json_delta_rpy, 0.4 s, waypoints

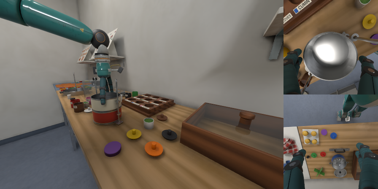R 289 -300 283, -1 0 -100, 0 100 0, 126, tips 0 -75 146, 12 74 147, -12 74 147. L 352 482 113, 3 -1 -100, -57 -82 0, 126, tips 0 82 142, 12 -81 143, -12 -81 142. Base. Head 46 14. Camera 173 67 229, 67 70 -25, 72 -70 0

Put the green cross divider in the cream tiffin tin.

{"right": {"position": {"x": 0.0, "y": -0.1, "z": -0.1}}, "left": {"position": {"x": -0.2, "y": 0.0, "z": 51.8}, "rotation": {"roll": 0.2, "pitch": 0.5, "yaw": 0.0}, "thumb": {"thumb_x": 0.0, "thumb_y": 0.8, "thumb_z": 0.2}, "index": {"index_x": 0.0, "index_y": -0.2, "index_z": -0.1}, "middle": {"middle_x": 0.0, "middle_y": 0.1, "middle_z": 0.1}}, "base": {"forward": 0.2, "left": 0.0, "turn_left": 0.0}, "head": {"pan": -0.1, "tilt": 0.0}}
